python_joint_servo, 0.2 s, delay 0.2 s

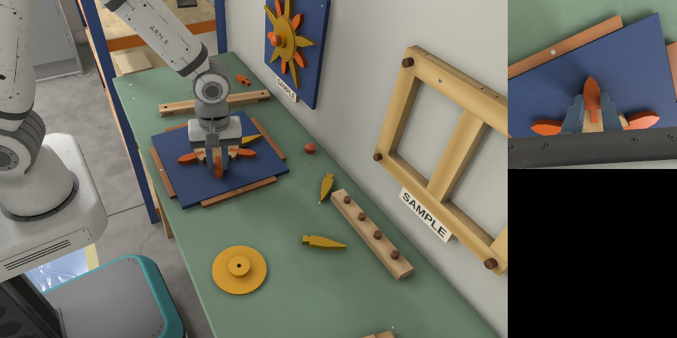R joints 21 18 127 0 36 92, 440 -145 34, -1 0 -100, -92 39 1, 21. Torso joints 449. Camera 192 -730 639, 36 61 -70, 86 -51 0
arm.servo_j([0.368, 0.314, 2.209, 0.002, 0.622, 1.603])
arm.gripper.move(0.021)
torso.move(0.449)

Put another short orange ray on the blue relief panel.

arm.servo_j([0.367, 0.327, 2.212, 0.002, 0.606, 1.605])
arm.gripper.move(0.000)
